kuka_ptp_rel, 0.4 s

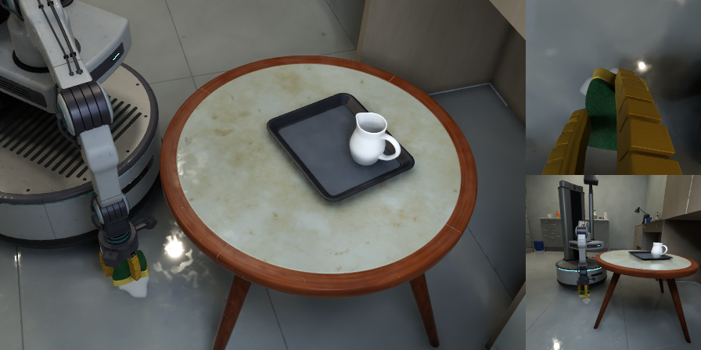R joints 33 95 85 0 67, 366 -202 72, 0 0 -100, -98 17 0, 52. Torso joints 47. Camera 1043 -841 1438, -29 59 -75, 88 47 3

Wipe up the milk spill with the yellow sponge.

PTP_REL {A1 -0.01, A2 -1.51, A3 1.79, A4 -0.28, A5 0.01}
GRIP(48.5)
SET_torso({t1 -32.1})
